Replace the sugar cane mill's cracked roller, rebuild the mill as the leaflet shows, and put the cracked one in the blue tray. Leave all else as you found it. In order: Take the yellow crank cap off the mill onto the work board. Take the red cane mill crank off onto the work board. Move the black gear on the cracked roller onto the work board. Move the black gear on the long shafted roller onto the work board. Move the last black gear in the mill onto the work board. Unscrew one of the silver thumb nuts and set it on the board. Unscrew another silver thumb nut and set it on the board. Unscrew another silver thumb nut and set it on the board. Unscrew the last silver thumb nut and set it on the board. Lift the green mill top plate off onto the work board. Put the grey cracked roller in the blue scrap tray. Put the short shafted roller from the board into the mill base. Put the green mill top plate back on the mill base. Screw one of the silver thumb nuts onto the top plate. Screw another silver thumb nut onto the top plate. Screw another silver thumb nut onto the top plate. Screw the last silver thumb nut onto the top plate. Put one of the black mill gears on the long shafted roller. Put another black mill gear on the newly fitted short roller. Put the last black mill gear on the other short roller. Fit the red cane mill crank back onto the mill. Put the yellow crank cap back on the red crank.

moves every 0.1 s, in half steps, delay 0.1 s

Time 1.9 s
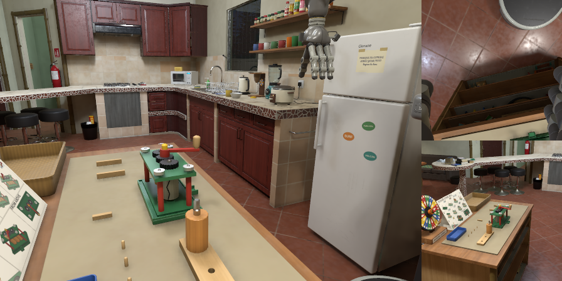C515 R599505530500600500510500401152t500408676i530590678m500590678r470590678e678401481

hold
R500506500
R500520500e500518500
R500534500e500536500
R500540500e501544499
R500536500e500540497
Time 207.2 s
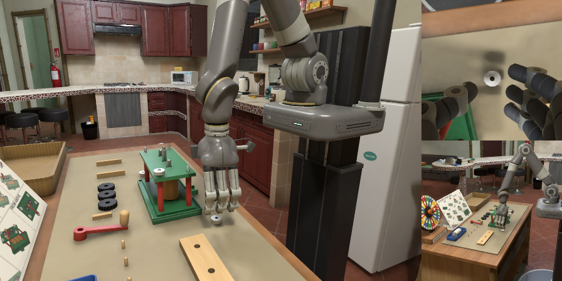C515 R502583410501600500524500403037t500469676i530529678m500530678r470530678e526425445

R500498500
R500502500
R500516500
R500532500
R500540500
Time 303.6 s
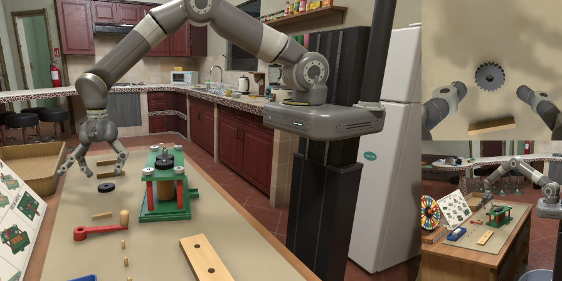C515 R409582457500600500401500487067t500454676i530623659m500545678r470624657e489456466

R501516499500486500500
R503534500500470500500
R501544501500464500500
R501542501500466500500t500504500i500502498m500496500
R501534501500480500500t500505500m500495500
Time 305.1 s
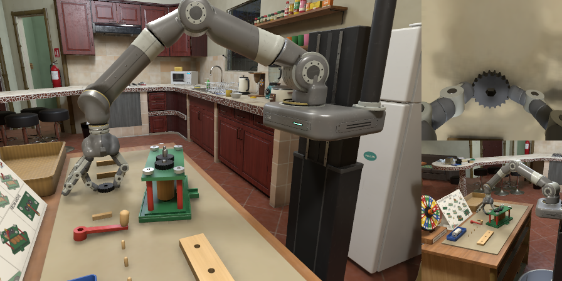C515 R409594457500600500408500461044t500464675i530614666m500532677r470613666e486463468

Ri500492505r500492505
R500496500t500528490r500492505
R500478500i500493504r500492505
R500454500r500492504
R500428500500504500500
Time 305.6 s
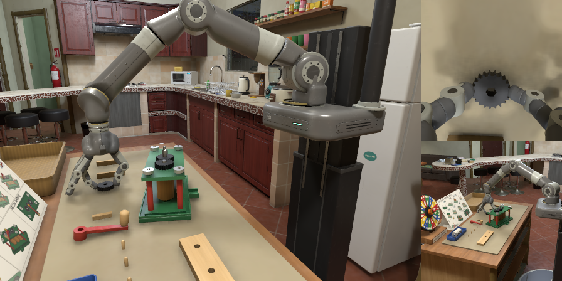C515 R409591457500600500408500461044t500464675i530603673m500532677r470601674e486462468

R500408500500506500500i500496502
R500396500500508500500r500497501
R504394501501510499500
R513396501501510499500
R527402501500510500500i500498501
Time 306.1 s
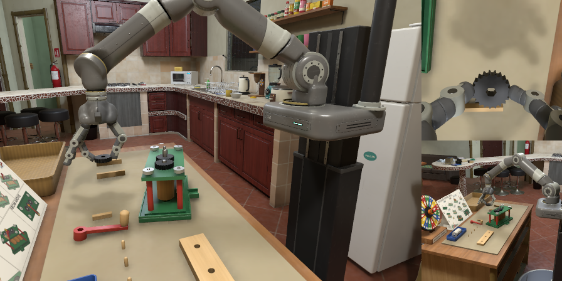C515 R410565458500600500405500468044t500464675i530599675m500532677r470595676e494448468

R552418503500512500500
R578438506501512499500
R595466506500510497500
R603486508500510497500
R606496508500510497500
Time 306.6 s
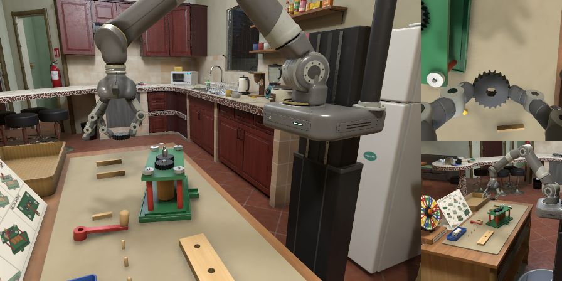C515 R429549459500600500403500477044t500464675i530597676m500532677r470594676e511429468

R605498507501508499500
R602500507501508499500
R595500508500508497500
R574498507499506499500
R550498503499504499500
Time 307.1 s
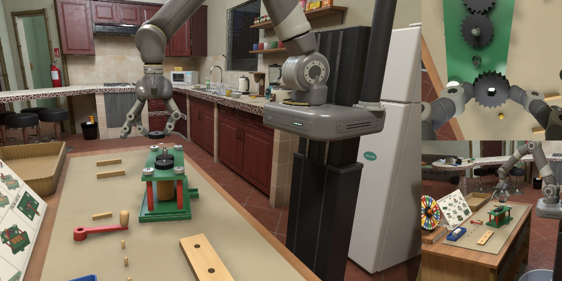C515 R456549461500600500401500485044t500464675i530597676m500532677r470594676e530416470

R524500501
hold
R499498501501500499500
hold
hold
